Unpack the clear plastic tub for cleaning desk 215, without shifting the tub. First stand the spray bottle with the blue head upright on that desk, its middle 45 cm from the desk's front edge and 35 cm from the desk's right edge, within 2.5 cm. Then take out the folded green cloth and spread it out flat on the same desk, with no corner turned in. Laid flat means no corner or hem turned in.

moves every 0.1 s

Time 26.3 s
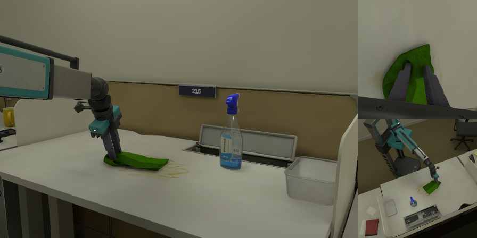C511 R443592541512590542535457583035e428525488

hold
hold
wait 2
R501493499499497499500
R501481499498494497500
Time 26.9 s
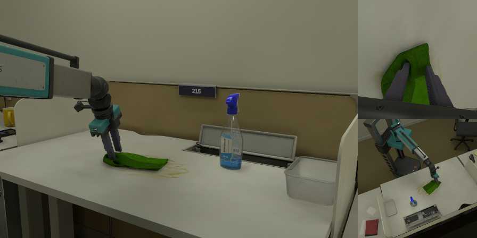C511 R442591540511590541534458584036e428524488

R506474497498490496500
R510473494498486494500
R513480492498484493500
R514487491498483492500
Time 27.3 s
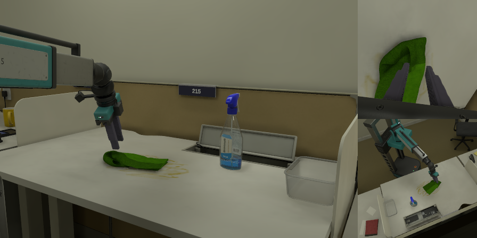C511 R446581538511591540514458590036e431515486

R516491491498483492500
R517493490498483492500
R517494490498483492500
R517494489498484492497
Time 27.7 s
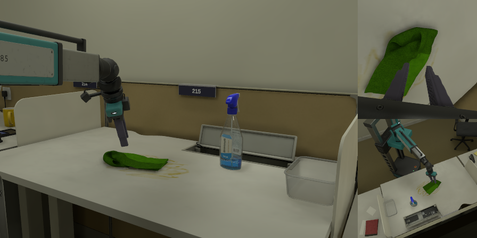C511 R453577534512591541486461591036e437512482

R517493490497484492500
R517493490497483492500
R517493490497483492500
R516493490498483493500
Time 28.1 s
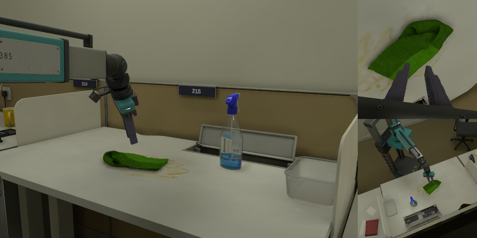C511 R460574530512591540459468585033e443509478

R517493490498483493500
R517494489498483492500
R517494489497484492500
R517493490497484492500
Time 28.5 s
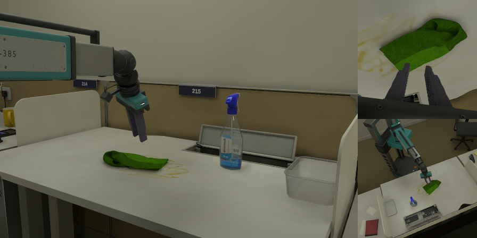C511 R467572525512591540436476573033e449507474

R517493490498483492500
R517493490498483492497
R517493490498483492500
R517493490497483492497
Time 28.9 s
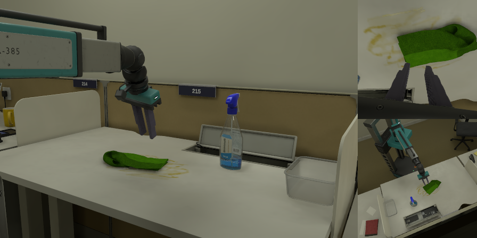C511 R475569521512591540417487555033e454504470

R516493490497484492500
R515494490498484492500
R513495492498487494500
R509496495499491496500
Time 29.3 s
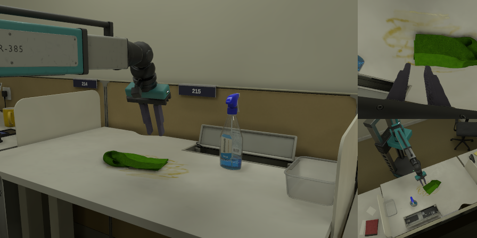C511 R481566517513591540407497537030e460502467

R505498498
R502499499500499499500
hold
hold
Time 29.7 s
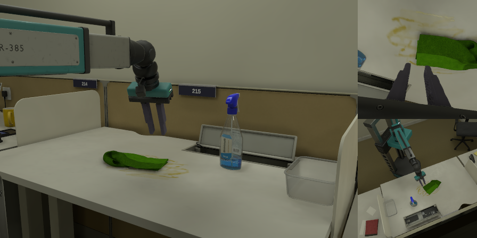C511 R482565516513591540405500531030e461502466

R500509504500500501500
R501520509501499503500
R503532515501498505500
R504540519502498506500
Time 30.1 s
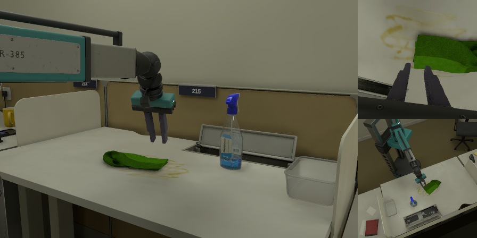C511 R483575520508591542405495529030e464508469

R504541520502498506500
R502538518502498506500
R501530513501498504500
R501522508
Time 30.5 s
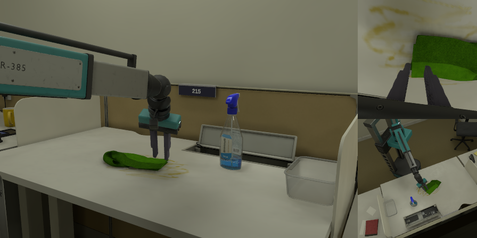C511 R484590527500590544404487526030e471523475

R501517505
R500515503
R500508502
R500502501
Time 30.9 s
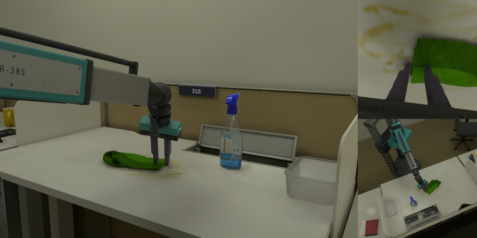C511 R484595528500590544404487526030e471528477

hold
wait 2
R500502500501500501470
hold
R500502501500500500500
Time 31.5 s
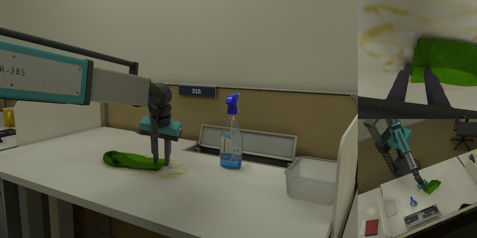C511 R484595528500590544404487526030e472528476

hold
R499502501
hold
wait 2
R497494500499497499500
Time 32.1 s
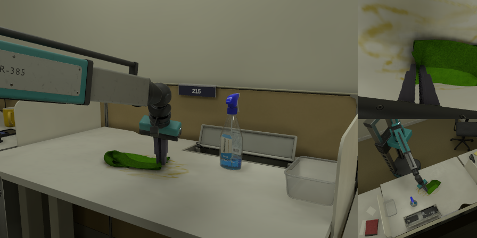C511 R484595529500590544404487526008e471528477

R493485502498493497500
R488474504498489494500
R484467505498486492500
R480465506498485492500
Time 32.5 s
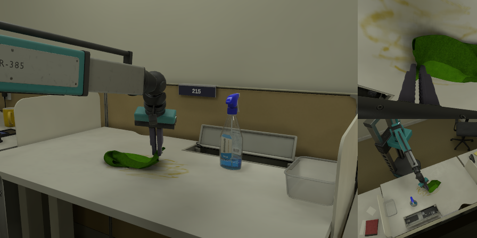C511 R480585530501591542401495512007e467519479

R476466508498487493500
R468469510499492495500
R461472512499497497500
R457476514
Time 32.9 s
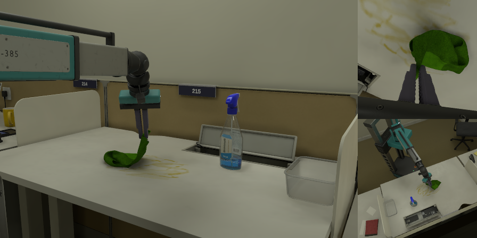C511 R466572534503592540400503500007e454507483

R455480515499500499500
R454486515499500498500
R453489516500500498500
R452492516500500498500
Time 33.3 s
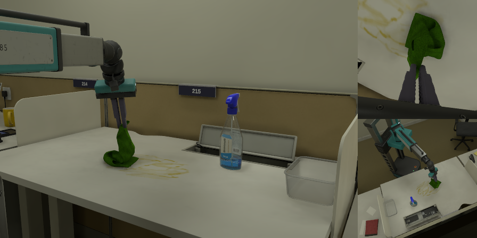C511 R447565541505592539400506500007e436500489

R452494516500500498500
R452496516499500498500
R452498516
R451502516499499498500
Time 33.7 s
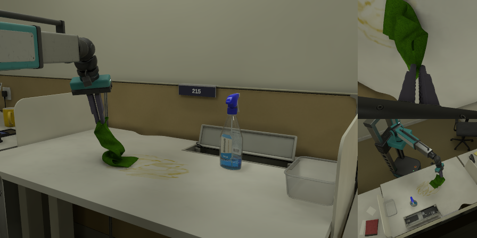C511 R426563547508592538400509500007e416499496

R451504515
R452507515500500498500
R453509515500500498500
R453513516499500498500
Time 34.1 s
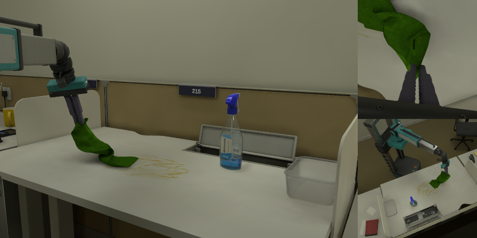C511 R405566554511592537401512500007e397501503

R454517515
R458521514500499499500
R463524512500499498500
R471526509
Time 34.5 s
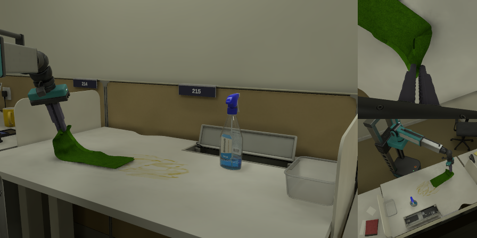C511 R387575560513592536401515499007e380509510

R479526507500500499500
R484528505
R487528505
R489526503
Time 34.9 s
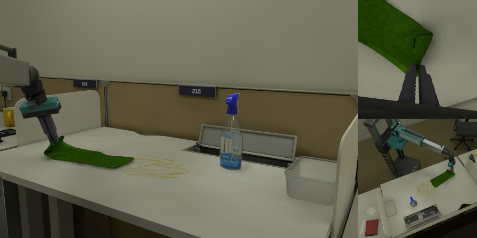C511 R380587563514592536401516499007e372519513

R491521503499500499523
R495512501
R498504501
hold
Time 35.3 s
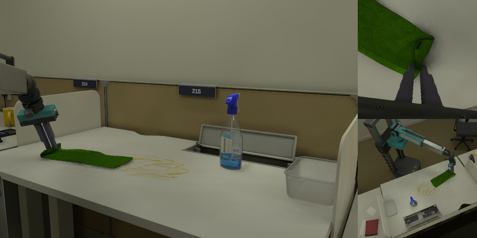C511 R377592563515592535401517499023e370524514

hold
hold
hold
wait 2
R497490501500497501500
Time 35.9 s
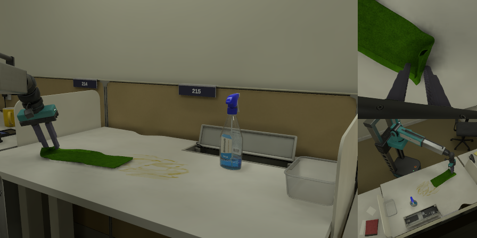C511 R377592564515592535401517499030e370524514

R496479501500494501500
R505470500500490502500
R516469498500486502500
R532474495500483503500
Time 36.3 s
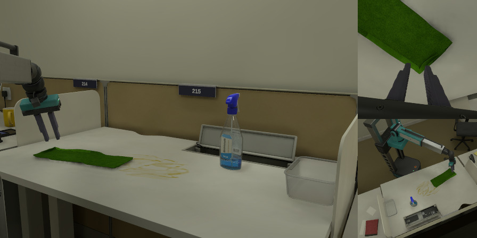C511 R379581563508593537402514485030e376514513

R543483492500483503497
R549487491500483503500
R550488490499483502500
R549488490499483502500
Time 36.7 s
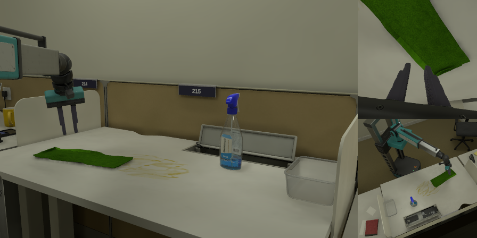C511 R399575560494593537409510461030e402509509

R549488491500483502500
R549487491500483503500
R550487490499483503500
R550488490499482502500
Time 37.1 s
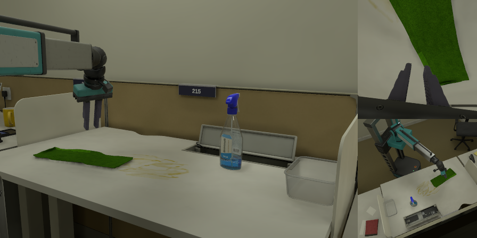C511 R420569555481592533421506439027e428504508

R549488490500482502497
R549487490500483502500
R550487489500483502500
R550488489499483502500
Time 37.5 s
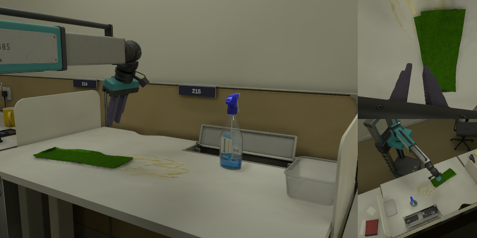C511 R441564551470592527440504420024e453500509

R550488489499483503500
R549488490499483503500
R547488490500484502500
R537490492500487502500
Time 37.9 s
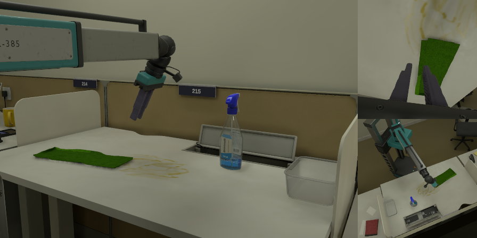C511 R460559547461590518459501409024e478496512

R526493494500491501500
R514497497
hold
R500500499499500500500
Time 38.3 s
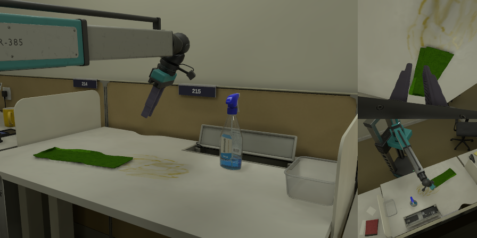C511 R470557544458590514469501405024e486495513

R499500500
hold
hold
hold
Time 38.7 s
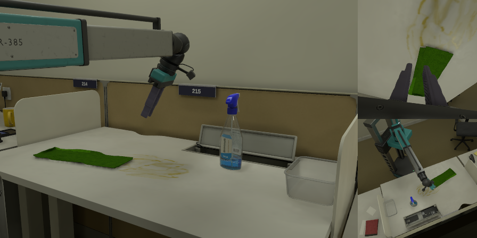C511 R470557544458590513469500405024e486494513

R495509499
R489519499500501500500
R483530498499502500500
R478538498499502500500
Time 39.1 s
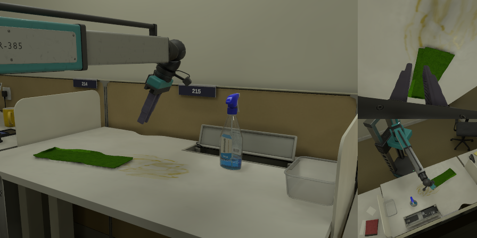C511 R465564544458590514467499405024e482501512

R475544497499502500500
R475544497499503500500
R476541497498503500500
R479538497
